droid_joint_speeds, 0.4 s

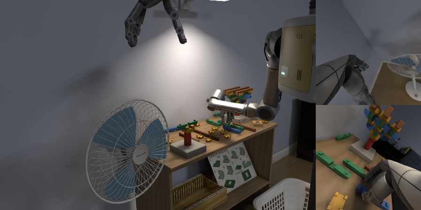R joints -8 20 38 86 -16 -101 101, 175 -720 57, 0 0 -100, -81 -59 0, 29, tips 15 28 134, 26 73 135, 7 73 135, -11 43 71. L joints -49 137 71 116 92 -63 63, 599 269 630, 0 0 -100, -100 0 0, 104, tips 9 10 133, 25 -112 135, 6 -113 135, -11 -113 131. Torso joints 887. Base. Camera 586 893 629, 3 -97 -26, -100 -2 -5

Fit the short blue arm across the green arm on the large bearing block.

[0.02, -0.02, -0.02, -0.11, -0.02, 0.12, 0.06, 0.72, 0.000, 0.000, 0.000, 0.000, 0.000, 0.000, 0.000, 0.000, 0.000, 0.000, 0.000, 0.000, 0.00, 0.00, 0.00, 0.00, 0.00, 0.00, 0.00, 0.00, 0.000, 0.000, 0.000, 0.000, 0.000, 0.000, 0.000, 0.000, 0.000, 0.000, 0.000, 0.000, 0.000, 0.000, 0.000, 0.000]
